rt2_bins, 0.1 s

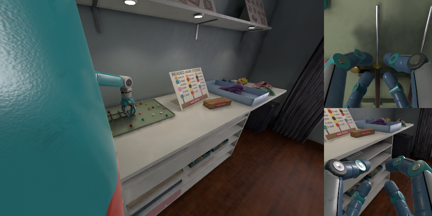R 320 -29 147, 85 53 0, 38 -61 -70, 30, tips 0 -22 123, 22 0 123, 0 21 123, -22 0 123. L 267 715 34, 0 0 -100, -71 -70 -1, 24, tips 0 19 123, 19 0 123, 0 -19 123, -19 0 123. Base. Head 58 28. Camera 124 77 407, 47 75 -47, 85 -53 0

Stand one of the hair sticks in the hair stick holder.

0 128 128 128 128 128 128 196 128 128 128 128 128 128 128 128 128 128 128 128 128 128 127 128 128 128 206 128 128 128 128 128 128 128 128 128 128 128 128 128 128 128 128 128
